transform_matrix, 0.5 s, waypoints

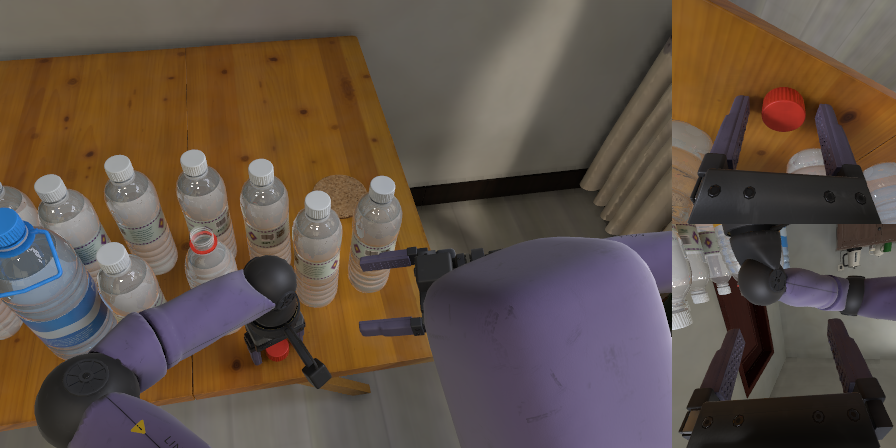R 328 62 934, 19 93 -31, -98 21 0, 68. L 379 170 720, 0 0 -100, -34 94 0, 54. Camera 65 165 1431, 58 -13 -80, -17 -98 4
right matrix: -0.067 -0.979 0.194 0.328 -0.303 0.205 0.931 0.062 -0.951 0.004 -0.310 0.934; gripper: 0.068
left matrix: -0.939 -0.343 -0.002 0.379 -0.343 0.939 0.003 0.170 0.001 0.004 -1.000 0.720; gripper: 0.054

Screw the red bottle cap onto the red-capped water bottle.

right matrix: -0.067 -0.979 0.194 0.327 -0.302 0.205 0.931 0.062 -0.951 0.004 -0.310 0.935
left matrix: -0.939 -0.343 0.000 0.379 -0.343 0.939 0.002 0.170 0.000 0.002 -1.000 0.718; gripper: 0.027
